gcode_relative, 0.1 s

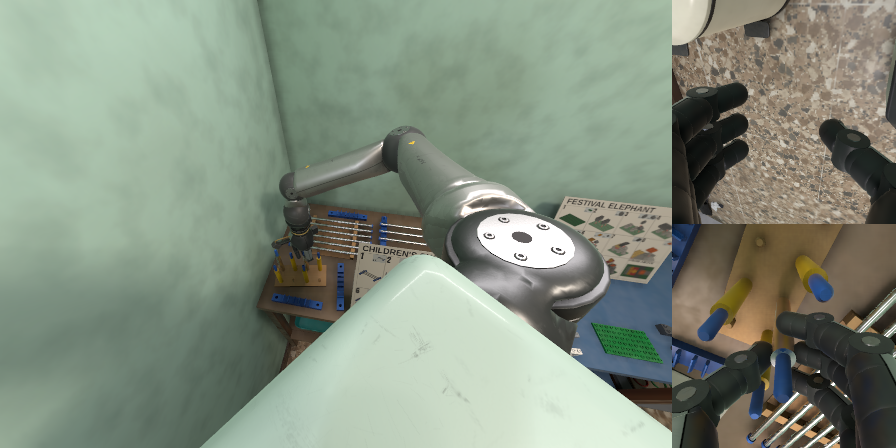R 498 -242 909, 0 1 -100, 98 -19 0, 11, tips 0 -15 145, 23 4 144, 0 13 144, -23 4 144. L -193 316 524, -32 25 -91, 50 -77 -39, 50, tips 0 34 145, 23 -33 147, 0 -33 147, -23 -33 147. Base. Head -41 52. Camera 110 -51 1615, 46 -41 -78, -66 -75 0

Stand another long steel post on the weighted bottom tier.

T1 G91 G1 X-0.3 Y-2.0 Z11.4 A0.1 B0.0 C-0.5 S0.0
T2 G91 G1 X0.0 Y0.0 Z0.0 A0.0 B0.0 C0.0 S50.0
